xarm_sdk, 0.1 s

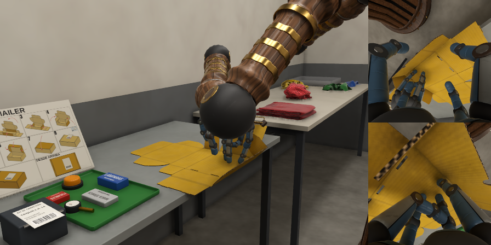R 497 -39 810, 0 22 -98, 0 98 22, 0, tips 0 33 125, 32 6 189, -1 36 190, -30 4 189. L 424 154 936, 0 -21 -98, 0 98 -21, 130, tips 0 75 179, 74 0 179, 0 -75 179, -74 0 179. Base. Camera -124 1105 1255, 59 -77 -23, -80 -60 -2
right.set_servo_cartesian([496.7, -39.4, 810.5, 167.5, 0.3, -179.8])
right.set_gripper_position(0)
right.move_thumb(0.0, 33.1, 124.5)
right.move_index(32.1, 5.8, 189.2)
right.move_middle(-0.7, 35.5, 190.1)
right.move_ring(-29.8, 3.9, 189.3)
left.set_servo_cartesian([423.9, 153.8, 936.0, -168.0, 0.3, -180.0])
left.set_gripper_position(566)
left.move_thumb(0.0, 74.6, 179.1)
left.move_index(74.3, 0.3, 178.6)
left.move_middle(0.0, -75.1, 178.8)
left.move_ring(-74.4, 0.0, 178.7)
base.move(0.0, 0.0, 0.0)

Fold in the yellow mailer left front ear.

right.set_servo_cartesian([494.7, -38.8, 799.5, 168.1, 0.0, -179.8])
right.move_thumb(0.0, 34.1, 121.4)
right.move_index(32.0, 4.8, 188.8)
right.move_middle(-0.7, 32.2, 189.9)
right.move_ring(-31.8, 3.2, 189.8)
left.set_servo_cartesian([423.9, 153.9, 936.2, -168.0, 0.1, -180.0])
left.set_gripper_position(516)
left.move_thumb(0.0, 64.6, 182.1)
left.move_index(68.3, -0.7, 181.6)
left.move_middle(0.0, -69.1, 181.7)
left.move_ring(-68.4, -1.0, 181.7)
base.move(0.0, 0.1, 0.0)
